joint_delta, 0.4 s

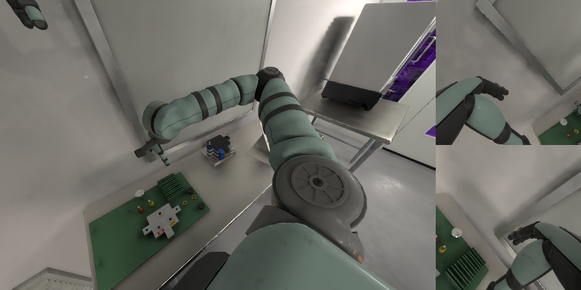R joints 86 70 -78 127 87 -89 108, 438 -173 336, 0 -1 -100, 100 1 0, 81, tips 13 -11 103, 18 89 104, 4 90 105. L joints 140 24 -79 53 142 -119 100, 424 -78 688, 0 0 -100, -100 0 0, 81, tips 13 10 103, 18 -89 104, 3 -90 105. Torso joints 441. Base. Head -46 41. Camera 53 -64 691, 52 -54 -66, -72 -70 0

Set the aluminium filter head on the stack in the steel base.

R500501500501500500500500t500499500i500500500m500500500 L501500500500500500501500 B501492469
